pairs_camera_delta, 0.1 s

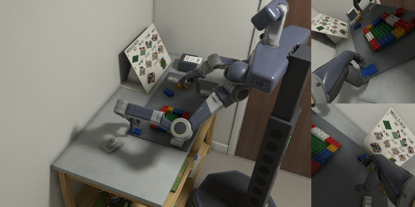R 201 -86 2016, -3 79 62, -91 -27 30, 71, tips 15 4 124, 24 89 125, 7 90 125, -9 40 66, -21 39 60. L -109 121 1813, -3 79 61, -35 57 -75, 40, tips 15 -20 124, 24 -74 126, 6 -74 125, -10 -41 66, -21 -39 59. Base. Camera 1269, 3 -79 -62

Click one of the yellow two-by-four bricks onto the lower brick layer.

R: position x=+12 y=-32 z=+40 rotation rx=+0.1 ry=+0.1 rz=+0.0 grip=-1 thumb thumb_x=+0 thumb_y=+0 thumb_z=+0 index index_x=+0 index_y=+0 index_z=+0 middle middle_x=+0 middle_y=-1 middle_z=+0 ring ring_x=+0 ring_y=+0 ring_z=+0 little little_x=+0 little_y=+0 little_z=+0 | L: position x=+0 y=+3 z=+1 rotation rx=+0.0 ry=-0.1 rz=+0.0 grip=+1 thumb thumb_x=+0 thumb_y=+1 thumb_z=+1 index index_x=+0 index_y=+1 index_z=+0 middle middle_x=+0 middle_y=+0 middle_z=+0 ring ring_x=+0 ring_y=+0 ring_z=-1 little little_x=+0 little_y=+0 little_z=+0 | base forward=+0 left=+0 turn_left=+0.0
